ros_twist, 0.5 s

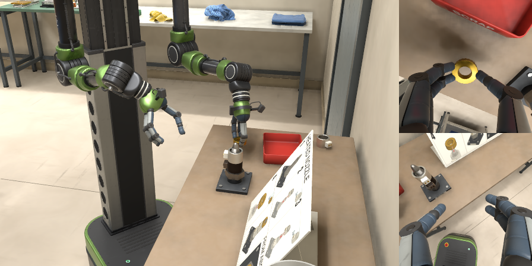R 515 -85 180, 63 14 -77, 22 -98 0, 74, tips 0 -46 146, 12 45 147, -12 45 147. L 475 217 62, -6 2 -100, 92 -40 -6, 36, tips 0 27 144, 12 -27 146, -12 -25 146. Base. Camera 1539 -621 765, -76 47 -45, 54 84 -1

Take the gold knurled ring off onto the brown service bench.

right_twist: {linear: {x: 0.090, y: 0.214, z: -0.020}, angular: {x: 0.00, y: 0.00, z: 0.53}}
right_gripper: {position: 0.074}
right_thumb: {thumb_x: 0.000, thumb_y: 0.000, thumb_z: 0.000}
right_index: {index_x: 0.000, index_y: 0.000, index_z: 0.000}
right_middle: {middle_x: 0.000, middle_y: 0.000, middle_z: 0.000}
left_twist: {linear: {x: 0.000, y: 0.001, z: -0.057}, angular: {x: 0.00, y: 0.00, z: 0.00}}
left_gripper: {position: 0.021}
left_thumb: {thumb_x: 0.000, thumb_y: 0.000, thumb_z: 0.000}
left_index: {index_x: 0.000, index_y: 0.000, index_z: 0.000}
left_middle: {middle_x: 0.000, middle_y: 0.000, middle_z: 0.000}
cmd_vel: {linear: {x: 0.000, y: 0.000}, angular: {z: 0.000}}
